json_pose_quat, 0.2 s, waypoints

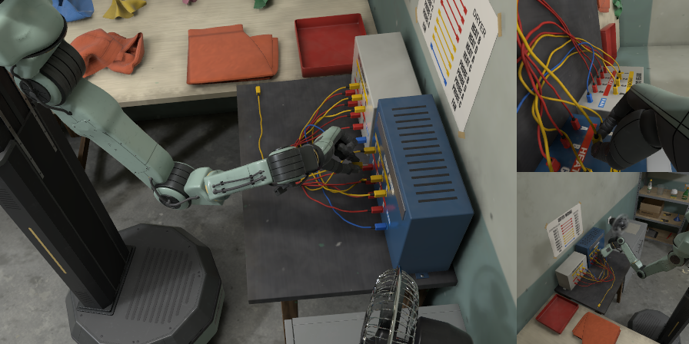R 732 78 131, 76 11 -64, -14 99 0, 0, tips 20 43 149, 21 70 151, 8 54 76, -14 52 67. Base. Camera 713 -761 1222, -16 58 -80, 98 17 -7
{"arm": {"position": [0.732, 0.078, 0.131], "rotation": [0.421, -0.065, 0.904, 0.032], "gripper": 0.000, "thumb": [0.020, 0.043, 0.149], "index": [0.021, 0.070, 0.151], "middle": [0.008, 0.054, 0.076], "ring": [-0.014, 0.052, 0.067]}, "base": [0.000, 0.000, 0.000]}

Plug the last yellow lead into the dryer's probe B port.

{"arm": {"position": [0.743, 0.085, 0.127], "rotation": [0.420, -0.100, 0.901, 0.049], "thumb": [0.023, 0.061, 0.143], "index": [0.025, 0.050, 0.144], "middle": [0.008, 0.053, 0.075]}}
